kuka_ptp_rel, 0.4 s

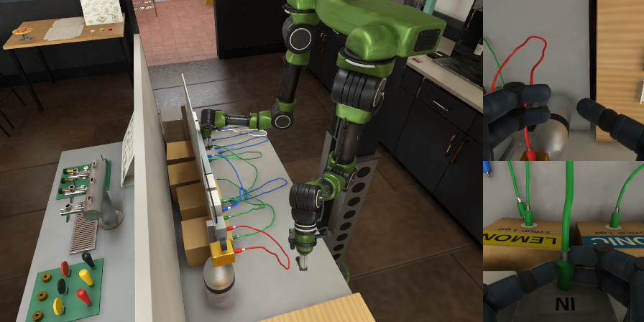R joints 15 0 94 -37 -78 -107, 471 -392 189, 6 0 -100, -9 100 0, 7, tips 0 -12 126, 12 12 130, -12 14 131. L joints 40 -11 135 -18 -98 -146, 302 424 351, 1 -17 -99, 18 97 -16, 23, tips 0 21 130, 12 -19 131, -12 -19 130. Torso joints 816. Base. Camera 591 911 1229, -17 -73 -66, -97 25 -2

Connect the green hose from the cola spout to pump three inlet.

R: PTP_REL {A1 -0.02, A2 -0.05, A3 0.07, A4 0.00, A5 -0.02, A6 0.01}
R: GRIP(26.2)
R: SET_thumb({thumb_x 0.0, thumb_y -14.8, thumb_z 6.8})
R: SET_index({index_x 0.0, index_y 13.3, index_z 4.3})
R: SET_middle({middle_x 0.0, middle_y 13.5, middle_z 4.4})
L: GRIP(22.9)
